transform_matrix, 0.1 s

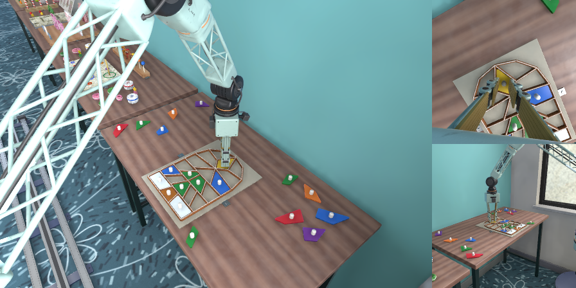R 813 290 42, 0 0 -100, -57 -82 0, 29. Base. Camera 277 -363 863, 45 60 -66, 80 -60 0
matrix: 0.822 -0.569 -0.004 0.813 -0.569 -0.822 0.000 0.290 -0.003 0.002 -1.000 0.042; gripper: 0.029
base: 0.000 0.000 0.000

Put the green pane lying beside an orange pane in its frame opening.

matrix: 0.822 -0.569 -0.001 0.813 -0.569 -0.822 0.001 0.289 -0.001 0.000 -1.000 0.057
